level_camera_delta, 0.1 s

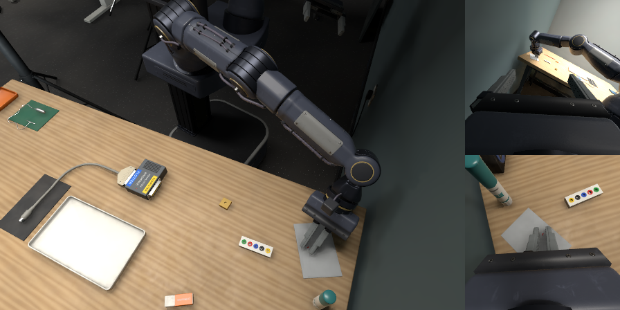R 169 676 204, -41 77 -49, -76 1 64, 13. L 277 497 836, -17 7 -98, -94 -33 14, 110. Camera 695, -2 82 57, 100 2 0

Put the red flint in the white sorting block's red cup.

R500500500497500503500 L500500500
